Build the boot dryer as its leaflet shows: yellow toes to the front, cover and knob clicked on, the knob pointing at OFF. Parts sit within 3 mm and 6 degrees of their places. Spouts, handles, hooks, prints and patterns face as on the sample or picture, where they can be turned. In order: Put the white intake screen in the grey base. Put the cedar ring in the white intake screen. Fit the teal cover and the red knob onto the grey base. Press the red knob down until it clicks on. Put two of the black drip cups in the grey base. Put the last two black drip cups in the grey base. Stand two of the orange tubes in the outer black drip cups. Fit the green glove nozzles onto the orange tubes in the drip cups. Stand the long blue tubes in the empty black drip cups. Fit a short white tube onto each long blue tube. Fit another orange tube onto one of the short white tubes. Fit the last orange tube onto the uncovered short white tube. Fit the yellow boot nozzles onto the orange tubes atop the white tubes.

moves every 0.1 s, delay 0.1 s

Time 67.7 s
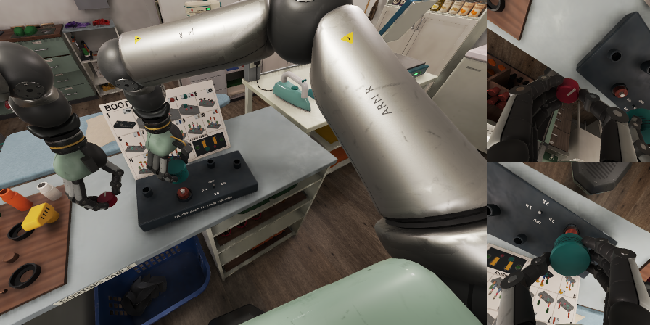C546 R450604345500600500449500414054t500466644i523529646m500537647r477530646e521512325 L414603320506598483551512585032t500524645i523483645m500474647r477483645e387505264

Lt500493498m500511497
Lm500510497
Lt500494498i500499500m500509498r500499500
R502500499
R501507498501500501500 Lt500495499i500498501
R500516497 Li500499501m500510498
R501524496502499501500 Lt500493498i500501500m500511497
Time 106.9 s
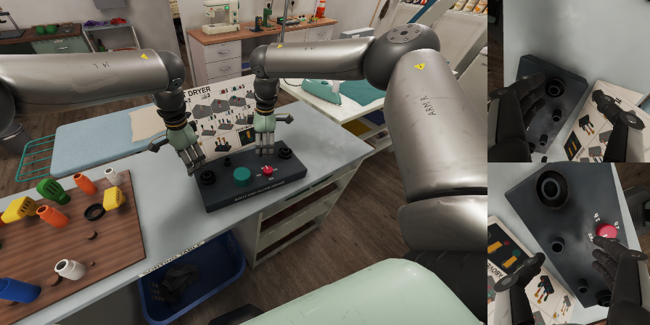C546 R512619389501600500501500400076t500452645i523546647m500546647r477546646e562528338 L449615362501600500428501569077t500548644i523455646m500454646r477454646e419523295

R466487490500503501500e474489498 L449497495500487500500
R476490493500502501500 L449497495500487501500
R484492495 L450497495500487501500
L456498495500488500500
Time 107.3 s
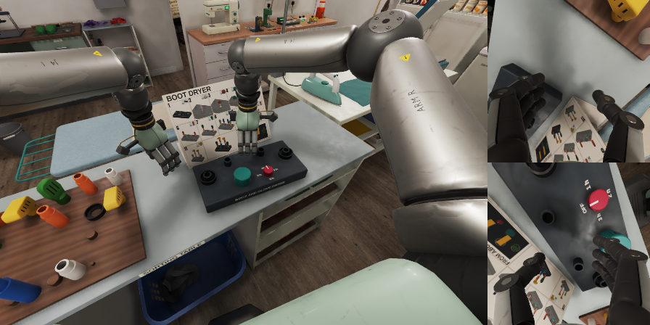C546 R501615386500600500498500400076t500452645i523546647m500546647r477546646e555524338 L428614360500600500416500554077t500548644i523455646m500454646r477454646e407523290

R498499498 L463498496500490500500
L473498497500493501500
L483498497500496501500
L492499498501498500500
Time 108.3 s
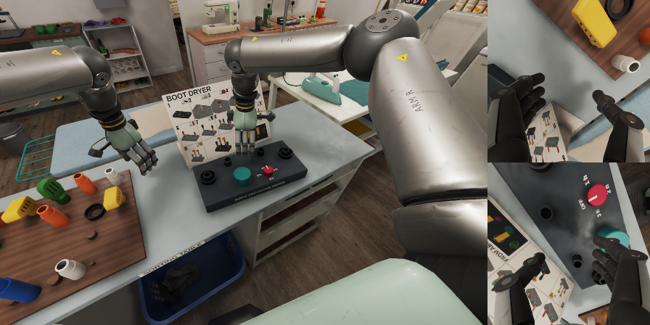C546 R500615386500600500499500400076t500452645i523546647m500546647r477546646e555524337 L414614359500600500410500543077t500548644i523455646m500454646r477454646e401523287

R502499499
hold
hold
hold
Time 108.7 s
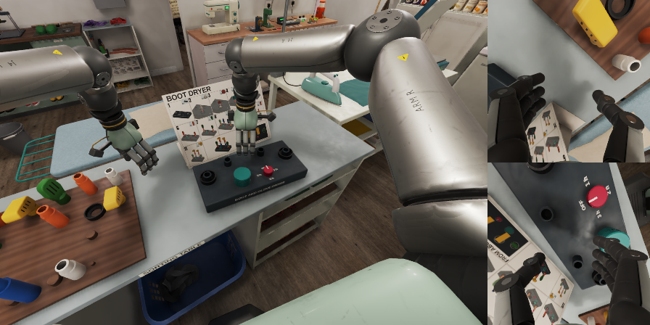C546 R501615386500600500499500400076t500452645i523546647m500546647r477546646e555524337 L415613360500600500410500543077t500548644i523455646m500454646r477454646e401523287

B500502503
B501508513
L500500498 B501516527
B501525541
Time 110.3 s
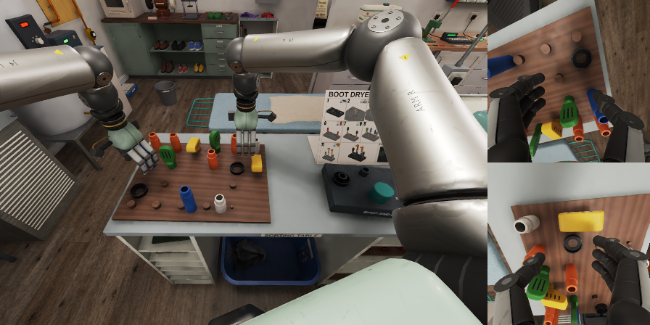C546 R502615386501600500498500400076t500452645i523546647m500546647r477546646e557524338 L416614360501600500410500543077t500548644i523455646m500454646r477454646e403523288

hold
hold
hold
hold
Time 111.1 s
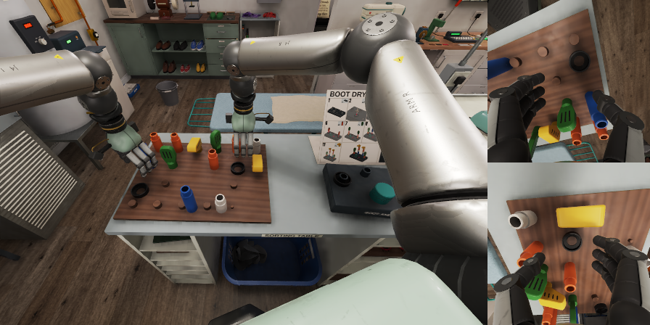C546 R497618385500600500498500400076t500452645i523546647m500546647r477546646e553526338 L412618359500600500410500543077t500548644i523455646m500454646r477454646e399526287

R486512494 L481523492
R488508494 L482522492
R494504496 L487517493
L492512495
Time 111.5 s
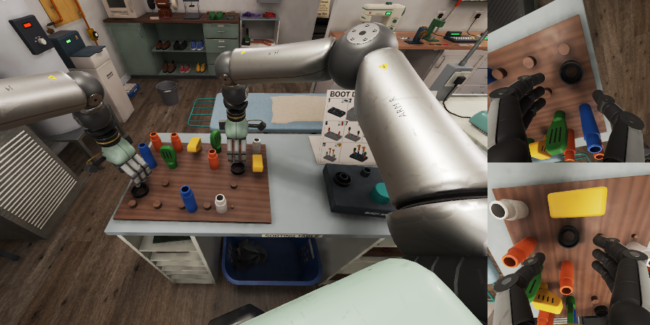C546 R493622383500600500498500400076t500452645i523546647m500546647r477546646e550528339 L405627356500600500410500543077t500548644i523455646m500454646r477454646e394531285

R501499498500501500500 L497505497
hold
hold
hold
R500510499 L500507499
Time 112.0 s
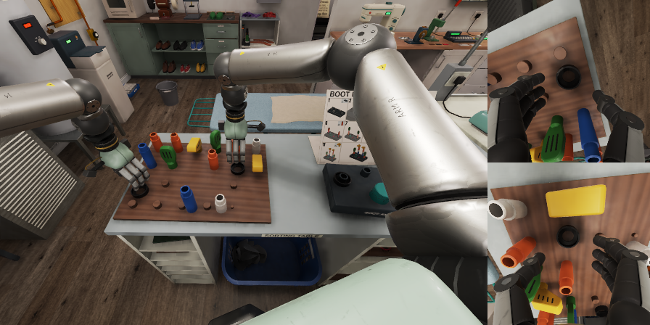C546 R493622383500600500497500400076t500452645i523546647m500546647r477546646e549529339 L404629355500600500410500543077t500548644i523455646m500454646r477454646e393531285

R500522499 L500517499
R500531499 L500525498
R500534499 L500526499
R501533498 L501524499
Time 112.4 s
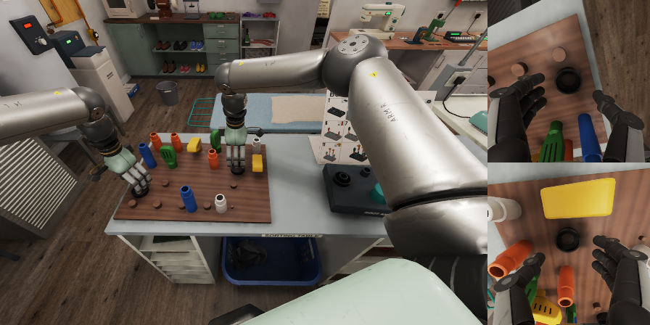C546 R492633383500600500497500400076t500452645i523546647m500546647r477546646e548536340 L403637355500600500410500543077t500548644i523455646m500454646r477454646e393537286

R501527498 L501520499
R501519498 L501514498
R501512499 L500509498
R501506499 L500504499
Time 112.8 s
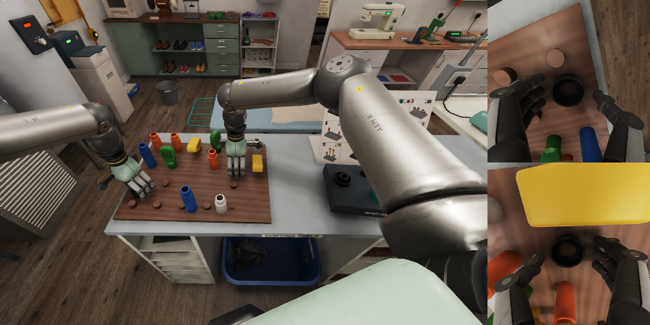C546 R492644383500600500497500400076t500452645i523546647m500546647r477546646e547541341 L404645355500600500410500543077t500548644i523455646m500454646r477454646e394541287

hold
L501500498
hold
hold
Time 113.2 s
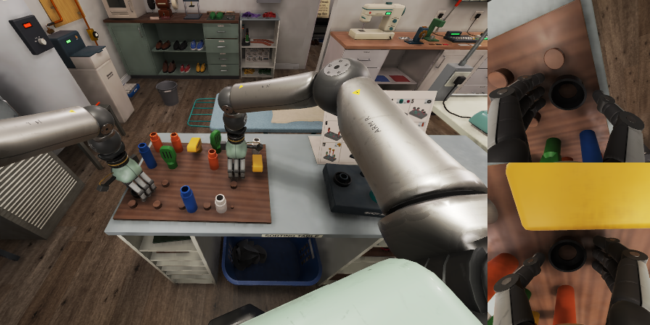C546 R493645383500600500497500400076t500452645i523546647m500546647r477546646e547542341 L404646355500600500410500543077t500548644i523455646m500454646r477454646e394542287

hold
R501500500t500504500i500497500m500496500r500496500 L502499499t500497500i500504500m500504500r500504500
Rt500507500i500493500m500493500r500492500 Lt500493500i500507500m500507500r500507500
Rt500511500i500490500m500490500r500489500 Lt500490500i500510500m500510500r500510500
R501499499t500512500i500488500m500489500r500489500 L501499498t500489500i500511500m500511500r500511500
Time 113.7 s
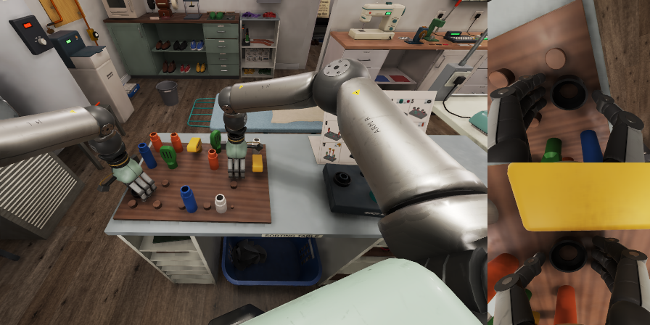C546 R493645383500600500497500400067t500456645i523542647m500541647r477541646e547542341 L404646355500600500410500543069t500545644i523459646m500458646r477459646e394542287

Rt500512500i500488500m500488500r500488500 Lt500488500i500512500m500512500r500512500
Rt500512500i500489500m500489500r500489500 Lt500488500i500511500m500512500r500511500
Rt500502500i500501500m500498500r500501500 Lt500499500i500499500m500501500r500499500
Rt500506499i500502500m500495499r500502500 Lt500495499i500498500m500504499r500498500
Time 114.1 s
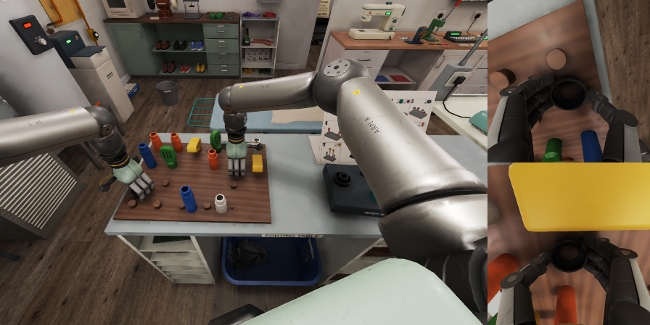C546 R493645383500600500497500400054t500464645i523529647m500536647r477529646e547542341 L404646355500600500410500543055t500537645i523472646m500464647r477471647e394542287

Rt500510497i500500499m500493498r500501499 Lt500491498i500499499m500506498r500500499
Rt500509498
Rt500511498i500495499m500489498r500495499 Lt500489498i500504499m500511498r500505499
Ri500495499m500487498 Lm500512499
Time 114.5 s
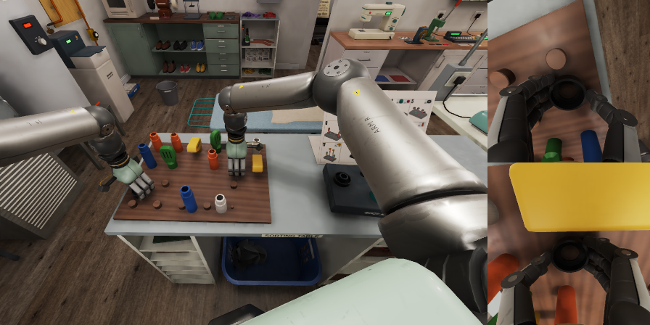C546 R493645383500600500497500400054t500466645i523531646m500537647r477530646e547542341 L404646355500600500410500543055t500535644i523470646m500463646r477469646e394542287

R500495499501499500500r500496500 L502495499500501500500
R500490499 L505491500i500503500
R501482498500497500500 L513484501500503500500
R501475497500495500500 L522479503500505500500
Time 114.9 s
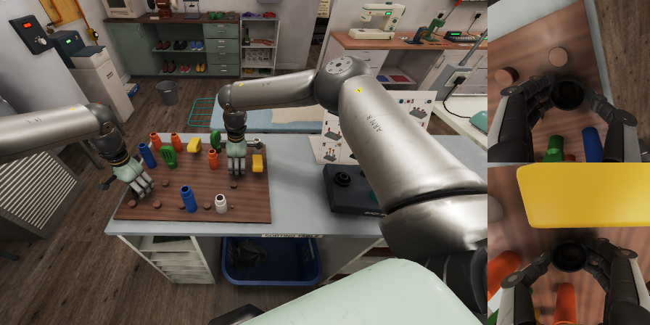C546 R493641383500600500500500400054t500465645i523530646m500537647r477529646e548540341 L407643356500600500411500545054t500535644i523471646m500463647r477470646e395540287

R501466497500492500500e499478496 L533474505500507500500e520484510
R501459497500490500500e499472494 L541472507500508500500
R501454497500489500500 L546471508500509500500
R500454497499488500500 L547472508500510500500
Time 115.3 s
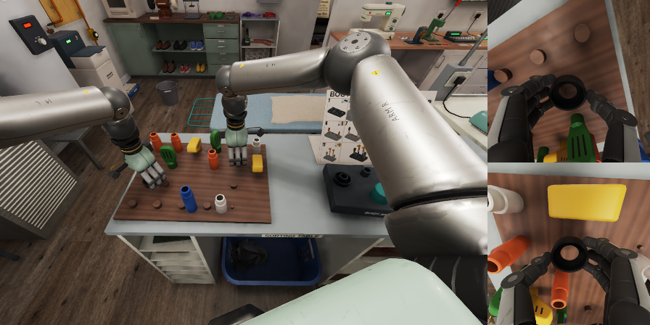C546 R493625382500600501513501401054t500465645i523530646m500537647r477529646e550528339 L423631359500600500417500555054t500535644i523471646m500463647r477470646e403532291

R499459497499489500500 L547472508500510500500
R500466497500491500500 L546472508500509500500
R500475497500493499500 L546472508500509500500
R500483498500495499500 L546472507500510500500
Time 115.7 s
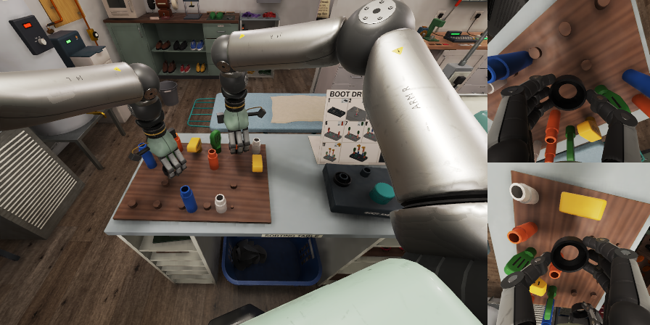C546 R493610382500600500527500404054t500465645i523530646m500537647r477529646e550519336 L443620363500600500426500567054t500535644i523471646m500463647r477470646e417527295

R500491498 L543474507500509500500
L536478506500508500500
L527484504500506500500
L517489502
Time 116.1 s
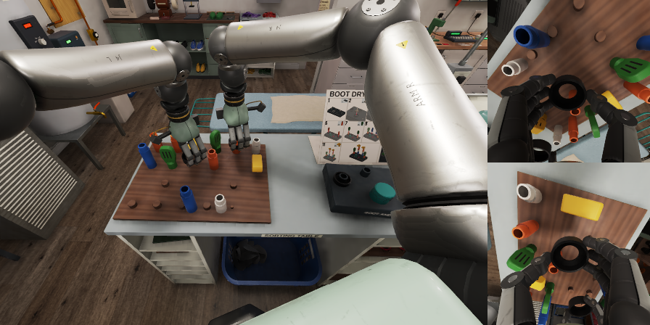C546 R493608381501600500529500404054t500465645i523530646m500537647r477529646e549518335 L458610366499600500434500575054t500535644i523471646m500463647r477470646e431523297

L508494500500502499500
hold
hold
hold
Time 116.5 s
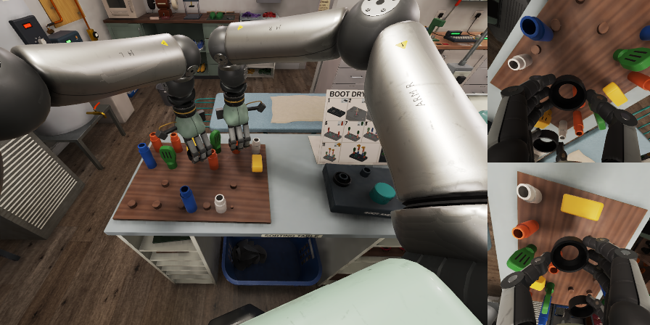C546 R493608381501600500529500404054t500465645i523530646m500537647r477529646e549518335 L461609367500600500436500576054t500535644i523471646m500463647r477470646e433522297

hold
hold
L499500497
hold
hold
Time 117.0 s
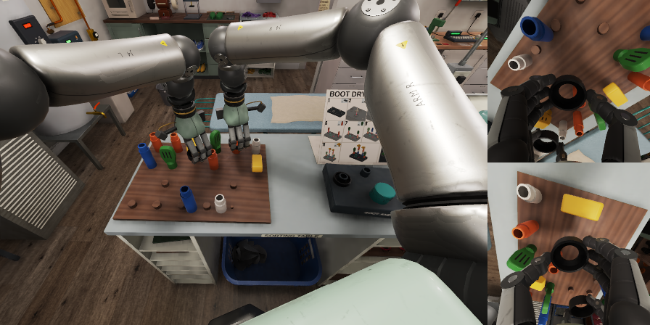C546 R493608381501600500529500404054t500465645i523530646m500537647r477529646e549518335 L461609367500600500436500576054t500535644i523471646m500463647r477470646e433522297

L499499498
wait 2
L499499498
Re499511504
Re501516506
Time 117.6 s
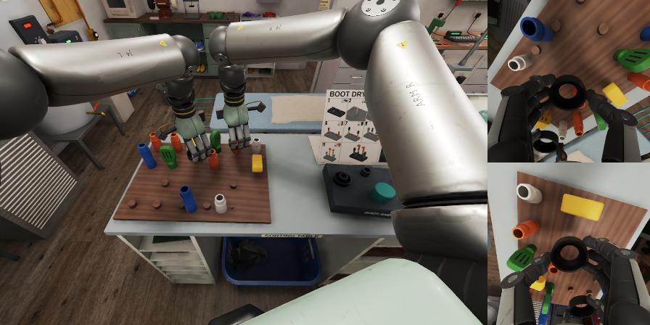C546 R492608382501600501529500404054t500465645i523530646m500537647r477529646e550519336 L461609367500600500436500576054t500535644i523471646m500463647r477470646e433522297

R500500499e500517506
Re498512504
hold
Rt500511498i500497500
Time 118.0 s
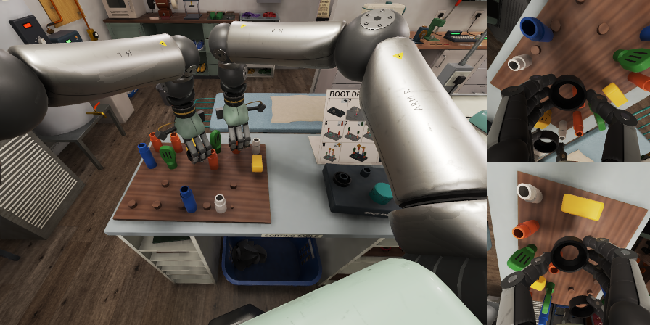C546 R493608382501600500529500404054t500465645i523530646m500537647r477529646e550524337 L460609367500600500435500576054t500535644i523471646m500463647r477470646e432522297

hold
hold
hold
B500496497
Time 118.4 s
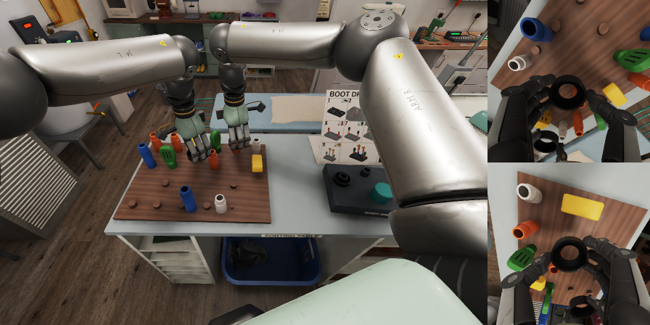C546 R493608382501600500529500404054t500465645i523530646m500537647r477529646e550524337 L460609367500600500435500576054t500535644i523471646m500463647r477470646e432522297

B499488489
B497478478
R505500499500500501500 B495467466
B494457456
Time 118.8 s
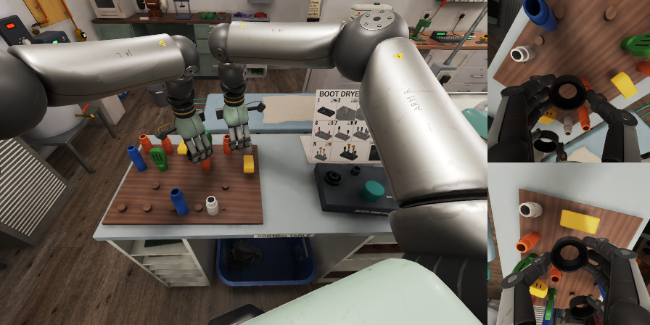C546 R494608382501600501529500404054t500465645i523530646m500537647r477529646e553524338 L461609367501600500435501576054t500535644i523471646m500463647r477470646e435522298

R507499500 B493449449
B491444443
R500499498 B490440439
B490438436
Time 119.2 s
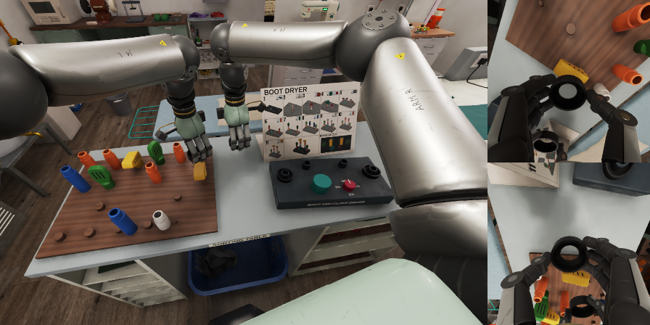C546 R493608381501600500529500404054t500465645i523530646m500537647r477529646e551524337 L461609366500600499436501576054t500535644i523471646m500463647r477470646e433522297

B490438436
B490440438
B491444442
B492450448
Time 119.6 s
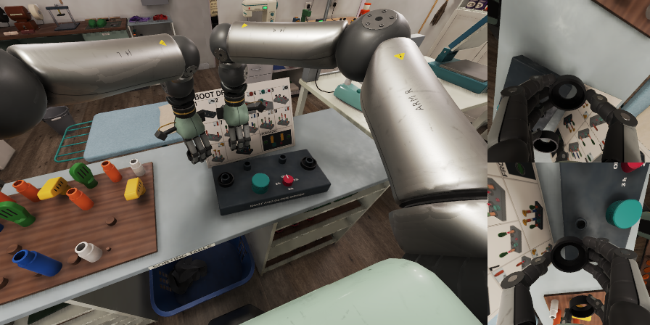C546 R492608381500600500529500404054t500465645i523530646m500537647r477529646e550524337 L460609366500600499436500576054t500535644i523471646m500463647r477470646e432522297

L497499497501500500500 B494458457
B496468467
L495499497 B497478476
B498489488
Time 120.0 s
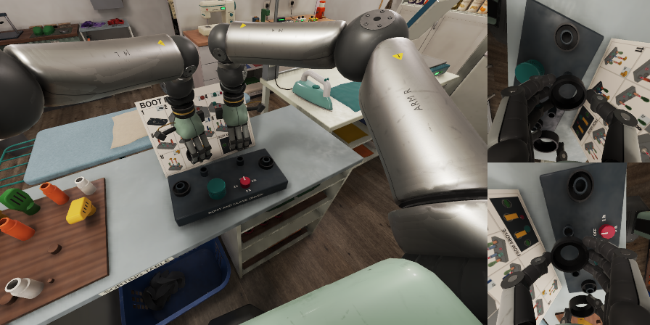C546 R491608381500600500529500404054t500465645i523530646m500537647r477529646e548524337 L459609366499600500435500576054t500535644i523471646m500463647r477470646e430522297

hold
hold
hold
hold
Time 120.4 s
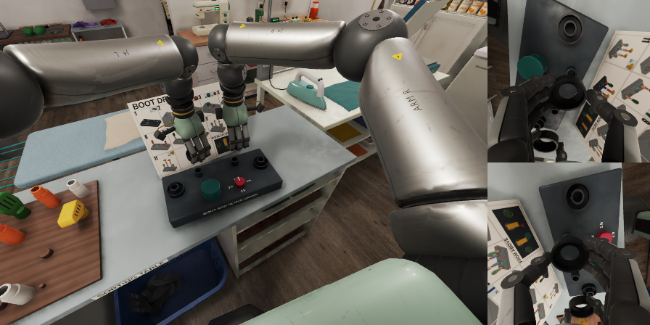C546 R492608382501600500529500404054t500465645i523530646m500537647r477529646e551524338 L460609367500600500435500576054t500535644i523471646m500463647r477470646e433522297

hold
hold
hold
hold
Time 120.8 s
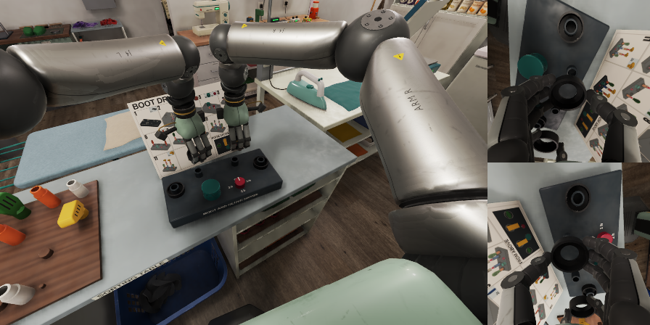C546 R493608382500600500529500404054t500465645i523530646m500537647r477529646e550524337 L460609367500600500436500576054t500535644i523471646m500463647r477470646e432522297

hold
hold
hold
hold
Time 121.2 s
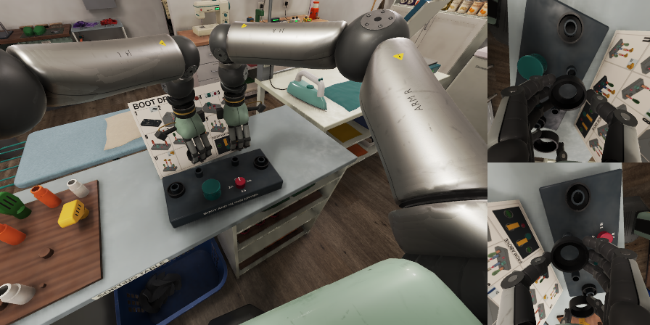C546 R493608382500600500529500404054t500465645i523530646m500537647r477529646e551524337 L460609367500600500436500576054t500535644i523471646m500463647r477470646e432522297

Lr500503500
hold
hold
hold
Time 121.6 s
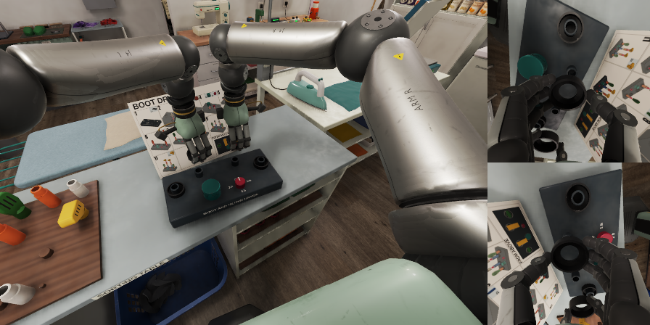C546 R492608382500600500529500404054t500465645i523530646m500537647r477529646e551524337 L460609367500600500436500576054t500535644i523471646m500463647r477470646e432522297

hold
R499499498
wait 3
R498507498e494501500 L498508499
R496516499e489501500 L496517500
R494524500e484504501 L494524500500499500500
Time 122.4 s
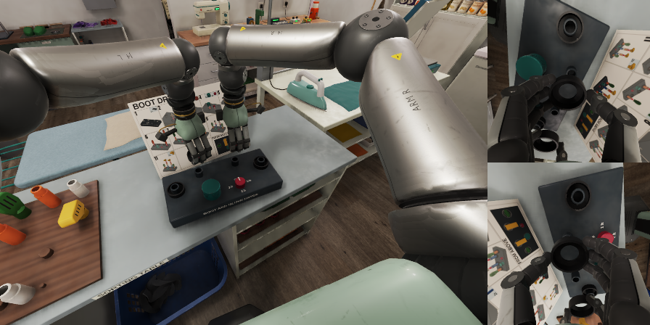C546 R492612382500600500529500404054t500465645i523530646m500537647r477529646e549524337 L460613367500600500436500576054t500535644i523471646m500463647r477470646e432524298

R493527500499499500500e484509502 L494527500
R495527499 L495528500500499499500
R497525499 L497526500
R499521498 L498522499
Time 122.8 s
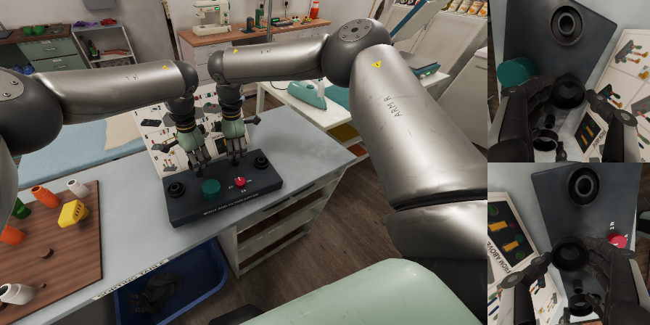C546 R490624382501600499530499405054t500465645i523530646m500537647r477529646e546529338 L458625368501600500434501576054t500535644i523471646m500463647r477470646e431532300

R500517498 L500517498500500500500
R500514498 L500513497
R500511498 L500512498
R500511498 L499511498
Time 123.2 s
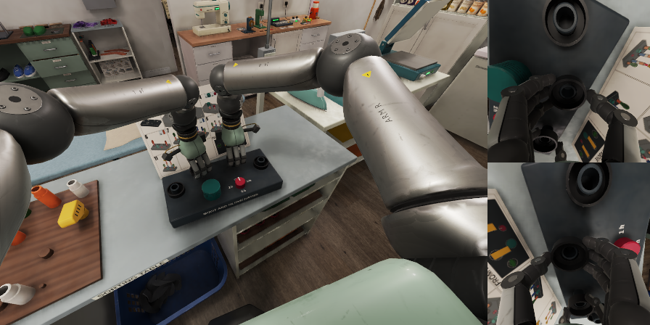C546 R489630382501600499530499405054t500465645i523530646m500537647r477529646e545532339 L458632368501600500434501576054t500535644i523471646m500463647r477470646e430536301

R499511498 L499510498
R499508498 L499509498
R499506498 L499507498
R499504498
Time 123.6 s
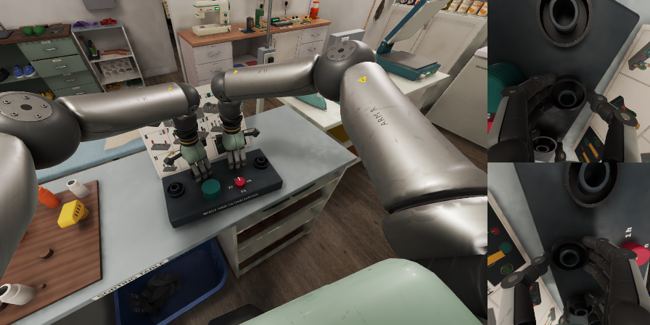C546 R489634382501600499530499405054t500465645i523530646m500537647r477529646e545535340 L458636368501600499434501576054t500535644i523471646m500463647r477470646e431539301

L499500498
hold
hold
hold
R499500498500500499500t500505499i500499500m500494500r500499500 Lt500495500i500501500m500506499r500501500
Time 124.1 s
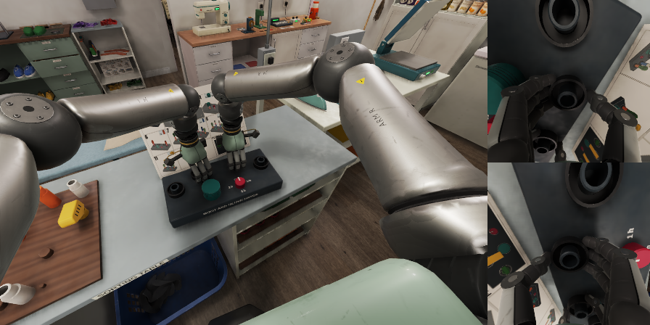C546 R489635382500600499530499405053t500465645i523530647m500537646r477529646e545535340 L458636368501600500434501576054t500535644i523471646m500463647r477470646e430539301

Rt500499500i500499500m500499500r500499500 Lt500501500i500501500m500501500r500501500
R499499498i500501500m500501500r500501500 Li500499500m500499500r500499500
hold
Rt500499500i500502500m500501500r500502500 Lt500501500i500498500m500499500r500498500
Rm500501500r500502500 Li500498500m500498500r500498500
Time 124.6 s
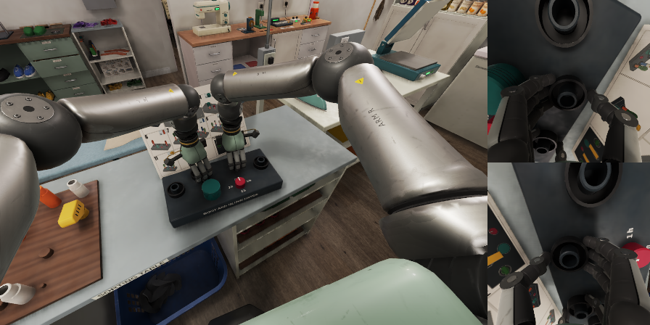C546 R489635382501600499530499405057t500463645i523532647m500538647r477530646e544535340 L458636368501600500434501576057t500537645i523470646m500462647r477469646e431539301

Rt500495500i500506500m500505500r500506500 Lt500505500i500494500m500494500r500494500
Rt500490500i500511500m500508500r500512500 Lt500508500i500488500m500490500r500489500
Rt500486500i500513500m500510500r500514501 Lt500510500i500486500m500486499r500487500
Rt500489500m500507500r500511500 Lt500507500m500487499r500489500
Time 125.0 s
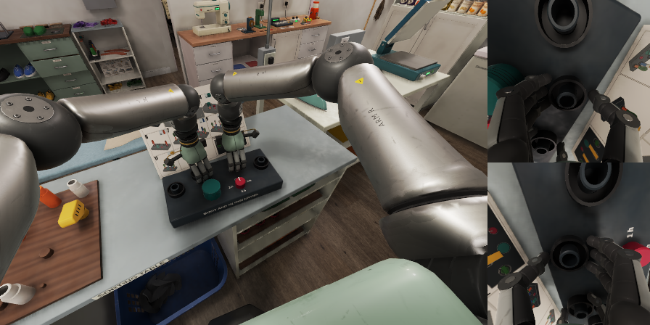C546 R489635382501600499530499405072t500456645i523541647m500545647r477540646e544535340 L458636368501600499434501576072t500544645i523460646m500454647r477460647e431539301

Rt500496500m500503500r500506500 Li500494500m500493500r500492500
Rm500499500r500504500 Lm500501500r500494500
Rm500498500r500501500 Lm500505500
Rt500501500 Lm500506500
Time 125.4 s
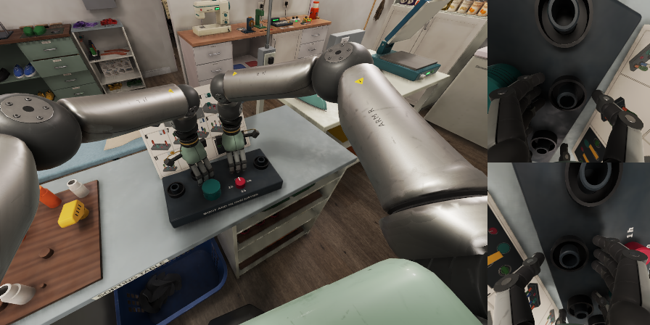C546 R489635382501600499530499405078t500451645i523546647m500547647r477546647e544535340 L458636368501600500434501576080t500547645i523455646m500449646r477452647e430539301

Rt500501500 Lm500505500
Rm500499500
Lr500501500
hold
Lr500502500
Lr500502500
R500497499 L500497498r500502500
R500494499 L500493498r500502500
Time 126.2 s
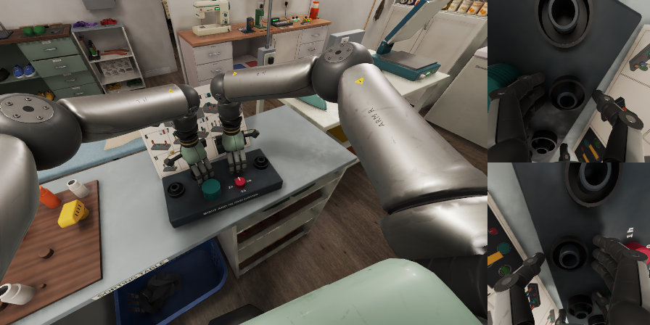C546 R489635382501600499530499405077t500452645i523546647m500546647r477546647e544535340 L458636368501600500434501576076t500547645i523455646m500454646r477452646e431539301

R499488498500501500500 L499487498500499500500
R497481497500502500500 L497480498500498500500
R492475495500503500500 L491476497500497500500
R484473492500505500500 L482476495500496500500
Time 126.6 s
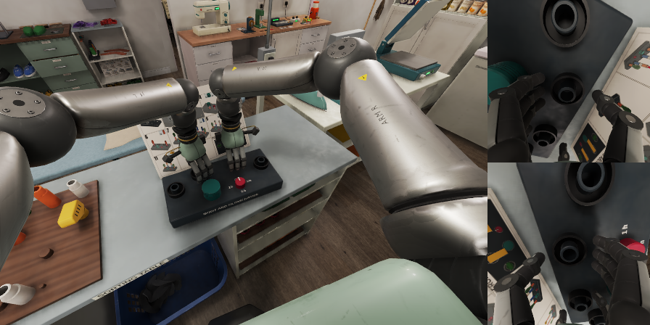C546 R489629382501600499528499404077t500452645i523546647m500546647r477546647e544531339 L457630368501600500433501574076t500547645i523455646m500454646r477454646e429534300

R474475488500507500500 L471478493500495500500
R465479485501508500500e472490492 L462483491500494500500
R459483482501508500500e466492490 L455488490500493500500e475484489
R456486480501508500500e462496489 L452491490500493500500e478479486
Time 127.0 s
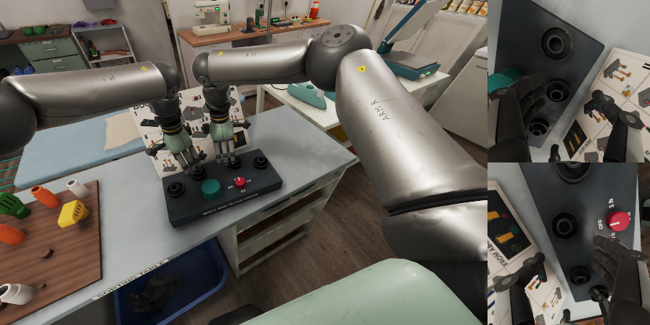C546 R477619377501600500518499402077t500452645i523546647m500546647r477546647e534527336 L444622365500600500427500569076t500547645i523455646m500454646r477454646e418527296

R455487480500509500500e459495486 L451492490500494500500e481480485
R456487481500509500500e457497483 L451492490500494500500e479488487
R459488482501508501500e460501483 L451492490500493500500e474501489
R464490484501506501500e465503483 L452493490500493500500e473509491
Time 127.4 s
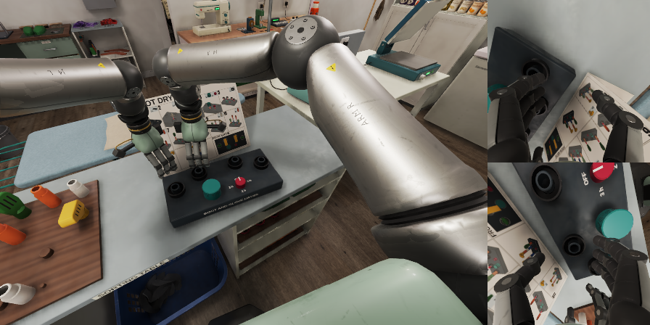C546 R457614369501600500505500400077t500452645i523546647m500546647r477546647e518525330 L423618362501600500421500561076t500547645i523455646m500454646r477454646e407521289

R472491487500505500500e470500483 L451493490500493500500
R481493491500504500500e477498485 L451492490500493501500
R490496494e485502491 L452491490500493501500
L453492491500494501500
